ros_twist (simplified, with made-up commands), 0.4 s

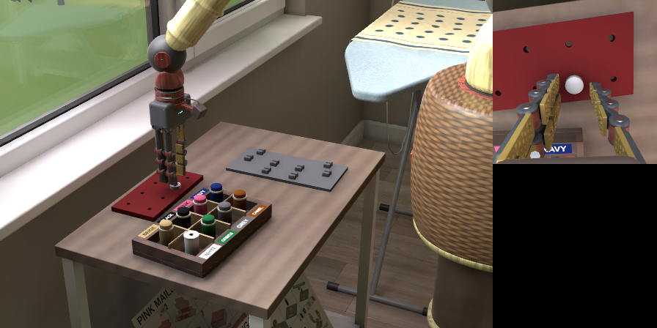R 701 200 794, 0 0 -100, -10 -100 1, 37. Camera -85 1468 1541, 39 -81 -44, -90 -43 -1

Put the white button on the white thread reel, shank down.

twist: {linear: {x: 0.000, y: 0.002, z: -0.042}, angular: {x: -0.01, y: 0.01, z: 0.00}}
gripper: {position: 0.016}
